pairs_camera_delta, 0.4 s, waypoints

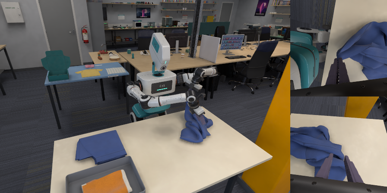R 410 177 1234, 45 69 56, 31 46 -83, 39. L 358 25 1463, -28 84 47, 68 52 -51, 3. Base. Camera 1635, 1 -89 -46

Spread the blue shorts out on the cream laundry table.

R: position x=+38 y=+19 z=+20 rotation rx=+1.2 ry=+3.3 rz=+0.6 | L: position x=+0 y=+0 z=+0 rotation rx=+0.1 ry=-0.1 rz=+0.1 grip=-3 | base forward=+0 left=+0 turn_left=+0.0
